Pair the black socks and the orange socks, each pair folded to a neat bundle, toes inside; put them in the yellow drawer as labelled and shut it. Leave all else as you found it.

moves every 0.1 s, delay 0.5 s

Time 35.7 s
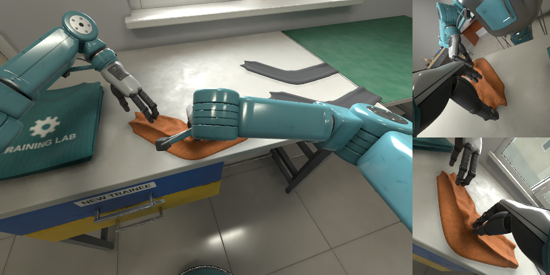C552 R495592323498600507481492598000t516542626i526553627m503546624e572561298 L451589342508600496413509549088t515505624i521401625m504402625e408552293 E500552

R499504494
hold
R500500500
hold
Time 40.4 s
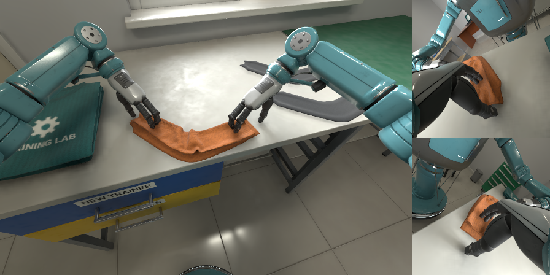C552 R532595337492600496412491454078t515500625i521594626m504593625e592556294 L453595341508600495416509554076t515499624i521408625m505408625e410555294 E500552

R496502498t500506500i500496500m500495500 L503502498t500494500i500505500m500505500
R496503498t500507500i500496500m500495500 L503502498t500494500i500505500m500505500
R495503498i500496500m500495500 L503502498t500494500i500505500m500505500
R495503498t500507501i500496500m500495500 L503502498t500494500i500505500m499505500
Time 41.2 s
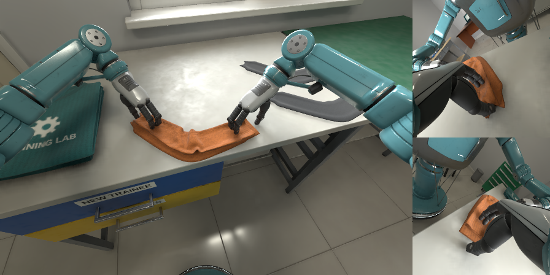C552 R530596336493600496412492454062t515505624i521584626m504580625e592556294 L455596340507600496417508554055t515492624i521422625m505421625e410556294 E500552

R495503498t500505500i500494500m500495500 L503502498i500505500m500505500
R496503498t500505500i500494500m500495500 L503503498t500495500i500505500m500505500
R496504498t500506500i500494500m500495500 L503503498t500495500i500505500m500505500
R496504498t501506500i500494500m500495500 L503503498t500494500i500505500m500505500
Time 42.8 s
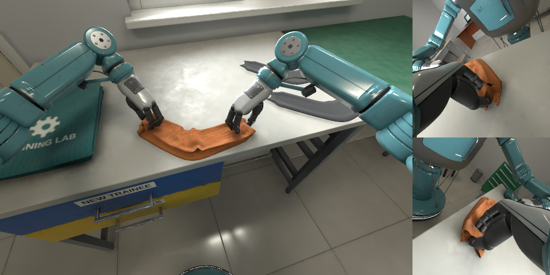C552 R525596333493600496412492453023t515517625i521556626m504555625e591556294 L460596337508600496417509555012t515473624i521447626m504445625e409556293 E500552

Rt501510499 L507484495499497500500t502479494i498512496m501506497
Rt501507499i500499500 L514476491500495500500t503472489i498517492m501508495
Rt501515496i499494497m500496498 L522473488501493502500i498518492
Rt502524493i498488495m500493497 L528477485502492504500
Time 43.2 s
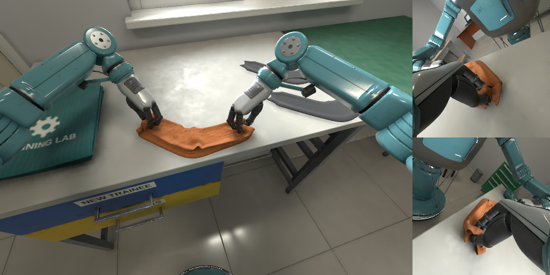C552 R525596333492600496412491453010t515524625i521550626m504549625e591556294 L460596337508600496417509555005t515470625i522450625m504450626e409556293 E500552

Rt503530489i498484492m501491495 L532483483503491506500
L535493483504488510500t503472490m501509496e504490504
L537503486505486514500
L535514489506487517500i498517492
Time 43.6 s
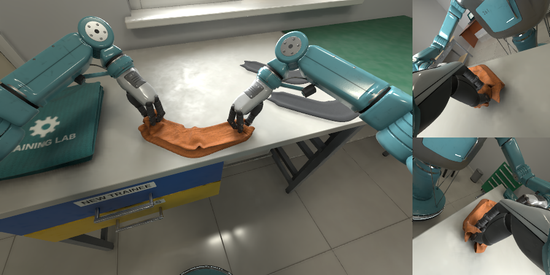C552 R525595333492600496412491453005t515528626i521549625m504548626e591556294 L464588334508600496414509550002t514468625i520450625m504451625e407555292 E500552

Rt503528490 L531522493506489517500t504471489
L521521496504493514500i498517492m500509495
L513516497502496509500
L506509499501498505500
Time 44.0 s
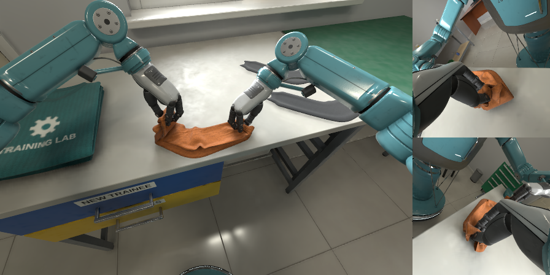C552 R525596333492600496412491454003t514529625i520548625m506547625e591556294 L478583327495600501407495536002t514469625i521451625m505451625e407552293 E500552

hold
hold
hold
hold
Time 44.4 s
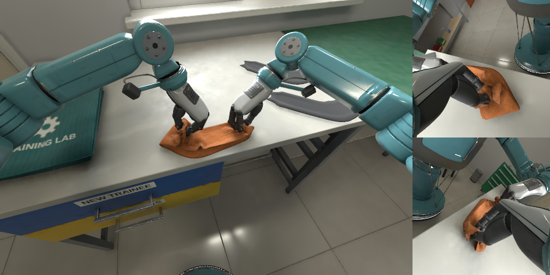C552 R525596333492600496412491454003t515530625i521548625m506548625e591556294 L488590325472596506407472522002t514469625i521452625m504452625e417550298 E500552

hold
hold
L500501501
hold
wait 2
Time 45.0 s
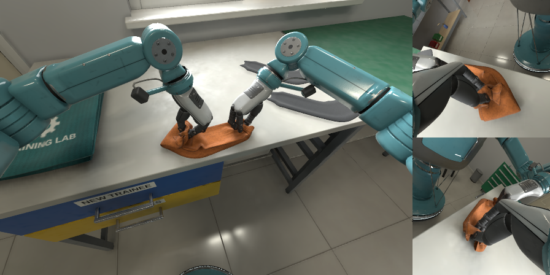C552 R525596333492600496412491454003t515530625i521548625m506548625e591556294 L489592325470595507407469521002t514469625i521452625m504452625e419550298 E500552

L502501500500500499500t504473490i498515493m501507496
L504501499500500497500t503484494i500500499m500497498
L506501499499500495500t502499498i500488501m500491499
L508501499499500494500t501505499i500483501m500486500
L509500498498500493500t501508500i499483500m500486500
L511499498498500491500t500507501i499490499m500489501
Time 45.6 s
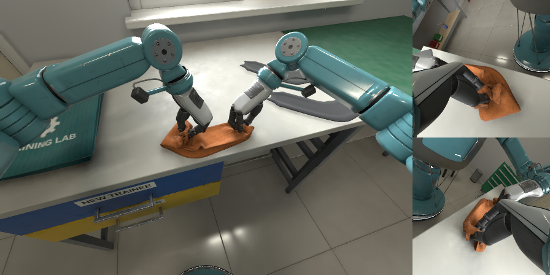C552 R525596333492600496412491454003t515530625i521548625m506548625e591557294 L489592325470595506407469521002t514469625i521452625m504452625e419550298 E500552

L511498498498500491500t500503500i500497499m500495500
L510494498498500492500
L504483499499500495500t500499500i500501500
R499502499 L495473502500499498500
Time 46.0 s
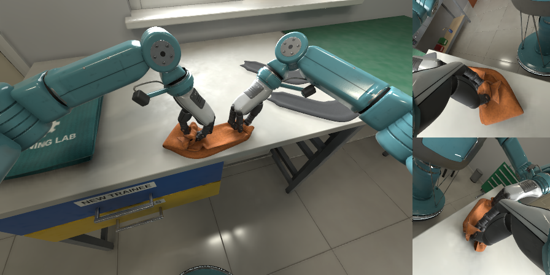C552 R525596333492600496412491454003t515530625i521548625m506548625e591557294 L492592324477597505405476521016t515470624i522438626m504440625e419551298 E500552

R496493497499502500500 L479470508500492499500e481483496
R490481495499504500500 L463473514500483498500
R484471492500505501500 L449483519501475497500
R479467489500507501500 L441494522501471497500
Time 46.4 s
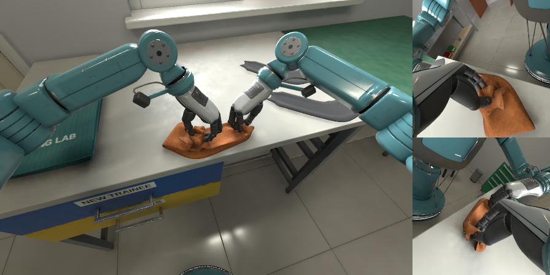C552 R525596333492600496412491454003t515530625i521548625m506548625e591556294 L497590323489599502403488522027t515474624i521432625m504432625e418554297 E500552

R473471487500509498500 L437500524500469497500
R467477486501511495500e493483506 L437499524501468497500
R463483485502512494500e489482508 L437499524501468498500e464495470
R462488486502514493500e483482509 L438499524501469498500e470494472
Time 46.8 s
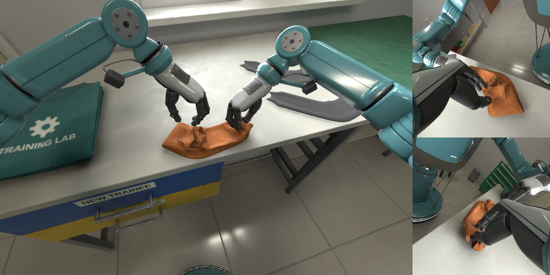C552 R522590332492600496410491457003t514530625i521547625m507548626e591555294 L486578327491600502401491505026t515473624i521433625m504432625e411549295 E500552

R459498491502517488500 L443500522501471498500e477496475
R458507497502520483500 L451500518501475498500e483497480
R463518500501519482500 L464500513501482499500
R470526502501514484500 L477500509501488499500
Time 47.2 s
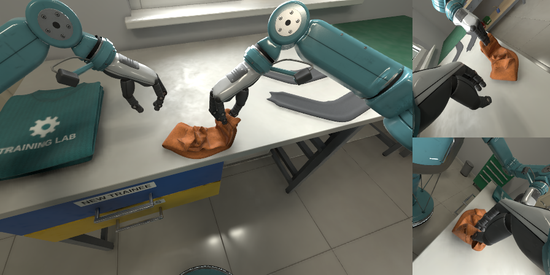C552 R510579326495600498405495470003t514530625i521547624m507548626e590550296 L459577337496600500409496460026t515473624i521433625m504432625e392549283 E500552

R480524502501509488500 L489500505
R489516501501504493500 L496500502500498500500
R496508500500502497500
hold
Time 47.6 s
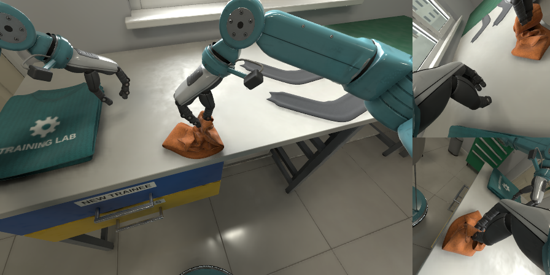C552 R494579323515599500401515495003t513530625i521547624m507548626e578541301 L437577346499600500431499427026t515473624i521433625m504432625e381547273 E500552

R500501500
hold
hold
hold
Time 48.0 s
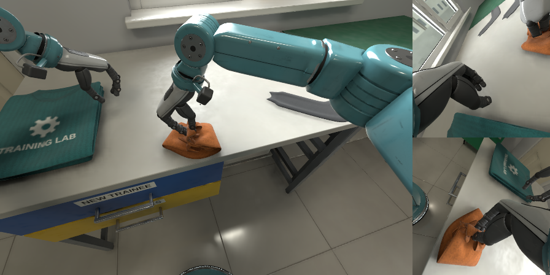C552 R487588324530595498405530506003t513530625i520547624m507548626e563539303 L432577347500600500437500422026t515473624i521433625m504432625e380547270 E500552

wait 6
R497501500 Lt500504500i500497500m500497500
R494501501t504520494i500494497m498497497 Lt500509500i500491500m500491500
R489501501t503506498i501510501m498510500 Lt500514500i500486500m500486500
R485501501t502496499i500521501m499517500 Lt500512500i500488500m500488500
R481500501t502492500i499519501m499520501 Lt500508500
R479499501t501490500i499515499m499513499
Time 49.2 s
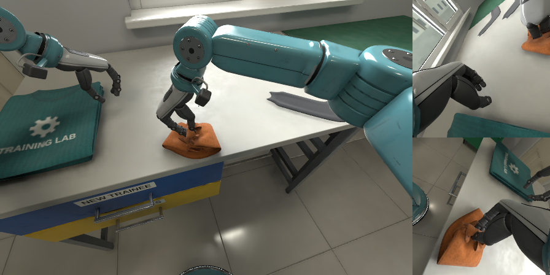C552 R487588323531595498405531507003t513530625i520547624m507548626e562539303 L432577347500600500437500422026t515473624i521433625m504432625e380547270 E500552

R479497501t500496500i500506500m499505499
R480494501i500501500m500500499
R486484501e485486497
R496475501e497479498
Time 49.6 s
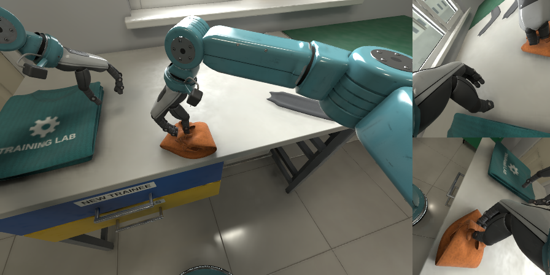C552 R483589324531595498405531507010t514532624i522557625m505558626e558540302 L432577347500600500437500422051t515486624i521420625m504419625e380547270 E500552

R517473500502505503500
R537478500502512507500
R553485500503516509500
R559491498503517510500e578501493
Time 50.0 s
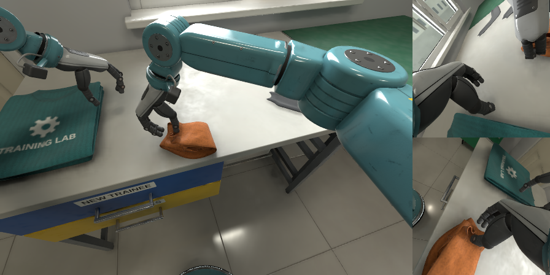C552 R474587324531595497405531507031t515523624i521570625m504570625e549539301 L432577347500600500437500422057t515490624i521417625m504417625e380547270 E500552

R561495497503518510500e578503484
R561496498503517510500e573505477
R557496498503516509500
R549497498502514508500
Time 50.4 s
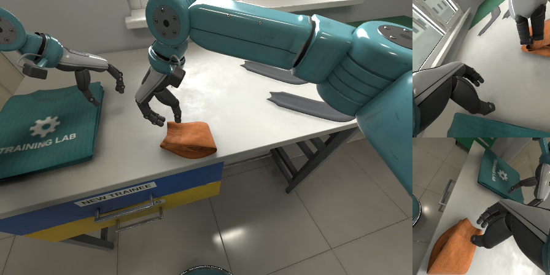C552 R480577324526597497405526515031t515524624i521569625m504570625e558532302 L432577347500600500437500422057t515490624i521417625m504417625e380547270 E500552

R537497498501511506500
R525498499501507504500
R512499500
R504500500500501500500
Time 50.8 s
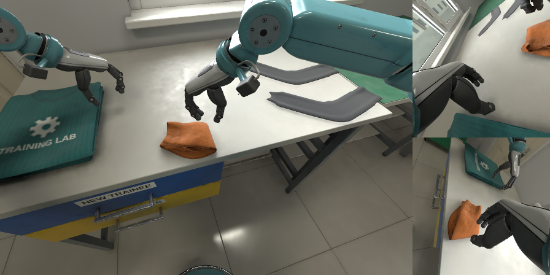C552 R504574324510599498409510540031t515524624i521569625m504570625e591534296 L432577347500600500437500422057t515490624i521417625m504417625e380547270 E500552

hold
hold
B501499500
B502496500
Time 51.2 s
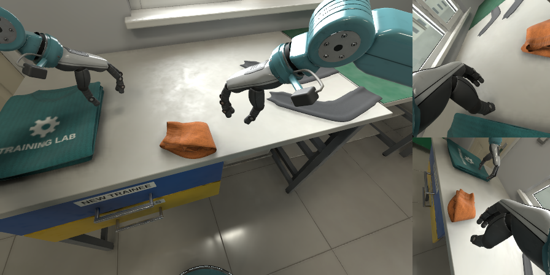C552 R521573323500600500417500555031t515524624i521569625m504570625e608536286 L432577347500600500437500422057t515490624i521417625m504417625e380547270 E500552

B504489500
B508481500
B511473500
B514466500
B517460500
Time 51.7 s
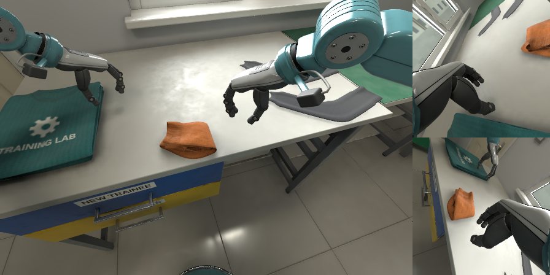C552 R522573323500600500417500556031t515524624i521569625m504570625e609536285 L432577347500600500437500422057t515490624i521417625m504417625e380547270 E500552

B519454500
B521449500
B522445499
B524441499
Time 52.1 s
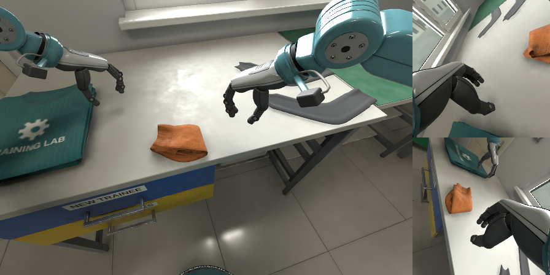C552 R522573323500600500417500556031t515524624i521569625m504570625e609536285 L432577347500600500437500422057t515490624i521417625m504417625e380547270 E500552

B525439500
B525438500
B525438500
R500500500 B526438500
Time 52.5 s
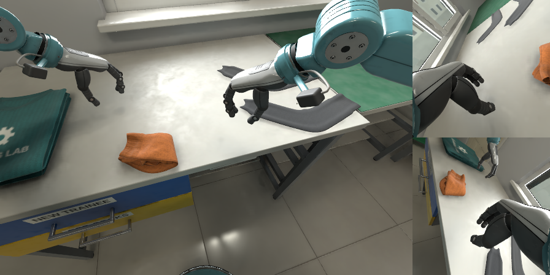C552 R522573323500600500417500556031t515524624i521569625m504570625e609536285 L432577347500600500437500422057t515490624i521417625m504417625e380547270 E500552

B525439500
B524442500
B522446499
B520450499
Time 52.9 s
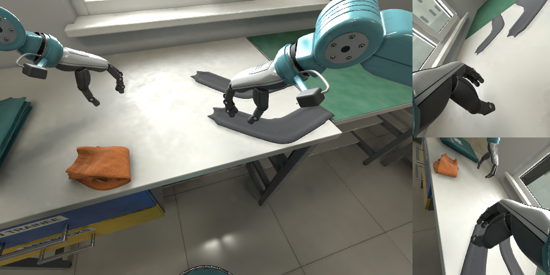C552 R522573323500600500417500556031t515524624i521569625m504570625e609536285 L432577347500600500437500422057t515490624i521417625m504417625e380547270 E500552

B518455500
B516461500
B514467500
B511474500
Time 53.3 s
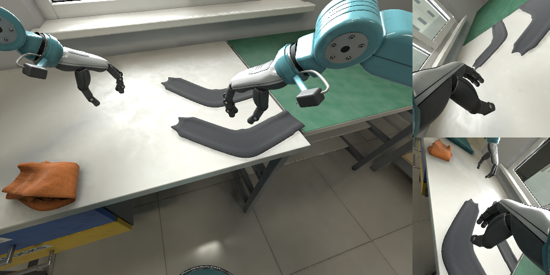C552 R522573323500600500417500556031t515524624i521569625m504570625e609536285 L432577347500600500437500422057t515490624i521417625m504417625e379547270 E500552

B508482500
B504490500
hold
hold
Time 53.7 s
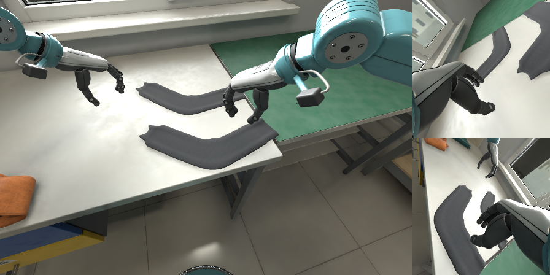C552 R522573323500600500417500556031t515524624i521569625m504570625e609536285 L432577347500600500437500422057t515490624i521417625m504417625e379547270 E500552

hold
hold
hold
hold
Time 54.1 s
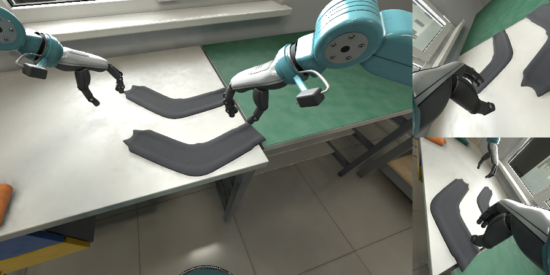C552 R522573323500600500417500556031t515524624i521569625m504570625e609536285 L432577347500600500437500422057t515490624i521417625m504417625e379547270 E500552

R498503512500504500500t500499500i500502500m500502500 L503503510501499501500
R497507526500508500500t500493500i500508500m500507500 L507507522502498503500
R495513541500513499500t500488500i500513500m500512500 L511512535503496504500
R493515550501517499500t500488500i500511500m500511500 L514515543503495505500
R492516556501519499500 L515517548504495505500
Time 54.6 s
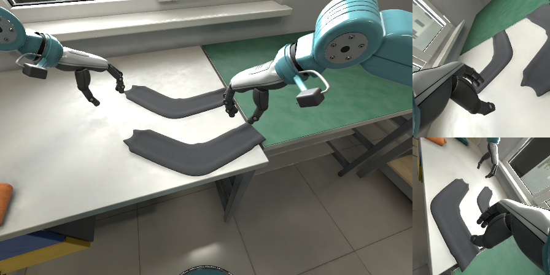C552 R522573323500600500417500556031t515524624i521569625m504570625e609536285 L432577347500600500437500422057t515490624i521417625m504417625e380547270 E500552

R492517559501519499500e466503519 L515519549504495505500
R492519560501519499500e462503518 L513521544504496504500
R492519559502519499500e458505517 L511520536503498503500
R493521553502516500500e458508514 L507515524502499502500
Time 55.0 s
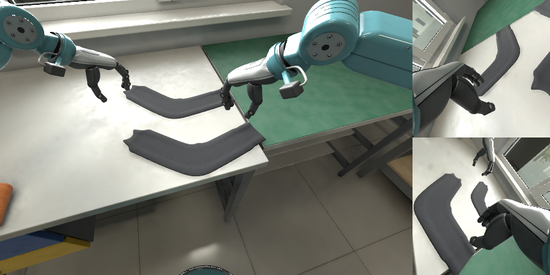C552 R520576333500600500424500565044t515518624i521577625m504577625e605538289 L435580356497600502440500420057t515490624i521417625m504417625e385548277 E500552

R494522545502511500500 L504510515
R496517532502507500500 L502505507
R497511519501504500500
R499505509
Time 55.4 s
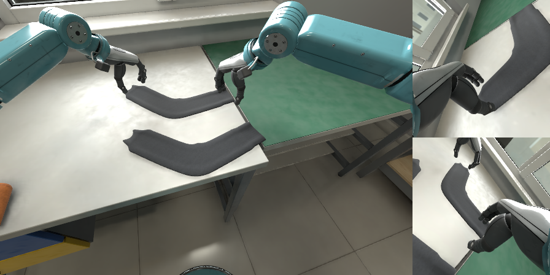C552 R517583357502600500444501583058t515510624i521583625m504583625e590539297 L440588376490599506445499416058t515490624i521417625m504417625e400550289 E500552

hold
hold
hold
hold
